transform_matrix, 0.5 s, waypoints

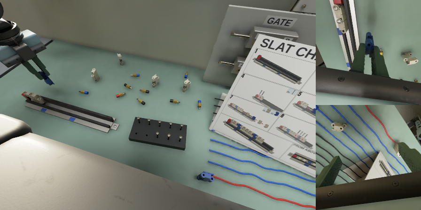R 337 -574 156, 1 1 -100, -86 51 0, 110. L 413 505 118, 1 -1 -100, 95 -30 1, 13. Base. Head 17 54. Camera 188 22 436, 56 17 -81, 30 -95 0
right matrix: -0.511 -0.859 0.009 0.337 -0.859 0.511 0.009 -0.574 -0.012 -0.003 -1.000 0.156; gripper: 0.110
left matrix: 0.299 0.954 0.007 0.413 0.954 -0.299 -0.006 0.505 -0.004 0.008 -1.000 0.118; gripper: 0.013
base: 0.000 0.000 0.000
head: 0.302 0.949

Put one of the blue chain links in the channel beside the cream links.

right matrix: -0.511 -0.859 0.008 0.337 -0.859 0.511 0.009 -0.574 -0.012 -0.003 -1.000 0.156
left matrix: 0.436 0.900 -0.003 0.393 0.900 -0.436 -0.009 0.513 -0.009 0.001 -1.000 0.114; gripper: 0.000
head: 0.301 0.947
